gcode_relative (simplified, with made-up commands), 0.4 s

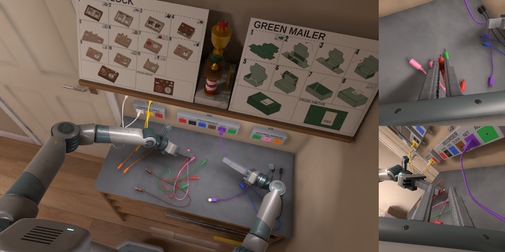R 641 -361 127, 41 90 -14, 48 -34 -81, 30. L 658 -181 67, 16 -74 -66, -53 -62 57, 11. Base. Camera 81 -250 1285, 52 8 -85, 21 -98 4

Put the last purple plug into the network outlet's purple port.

T1 G91 G1 X-41.6 Y-2.0 Z-3.7 A-10.5 B-8.5 C10.4 S29.8
T2 G91 G1 X0.0 Y0.0 Z0.0 A0.0 B0.0 C0.0 S0.1
